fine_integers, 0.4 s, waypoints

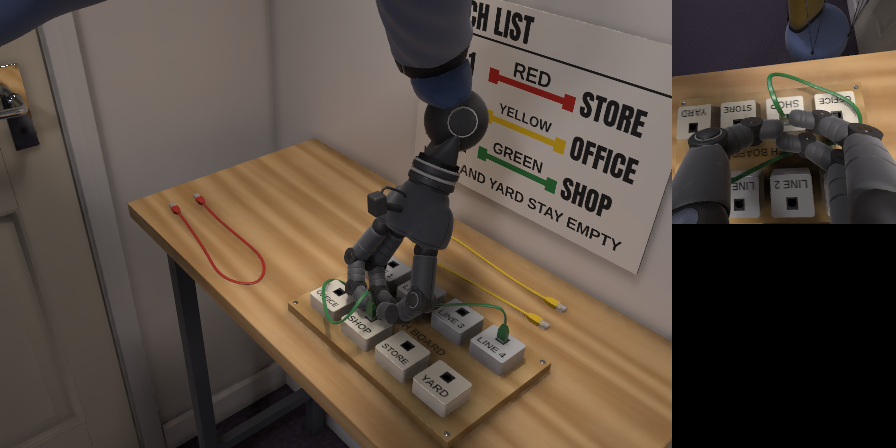R 433 -727 45, -39 27 -88, 73 67 -12, 0, tips 0 -12 160, 15 14 161, -15 1 156. Base. Camera -202 -790 605, 82 15 -55, 19 -98 1
43301,-72736,4524,-11013,-24129,-1208,0,0,-1220,15979,1517,1412,16086,-1517,120,15595,0,0,0

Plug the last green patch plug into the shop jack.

43291,-72754,4502,-11013,-24132,-1224,0,0,187,14974,1517,-322,15109,-1517,-105,15453,5,3,1
